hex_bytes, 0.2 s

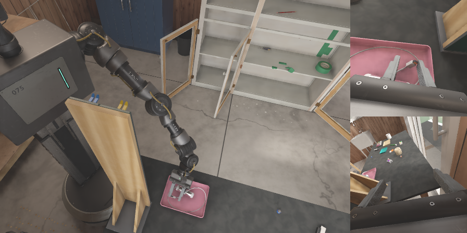R -455 898 42, 87 36 -33, -39 11 -92, 110. L 31 1135 337, -30 68 -66, -91 0 41, 40. Base. Camera 1171, 2 81 59, 100 -3 0

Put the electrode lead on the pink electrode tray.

800800800800800800000800800800800800800A2C800800800
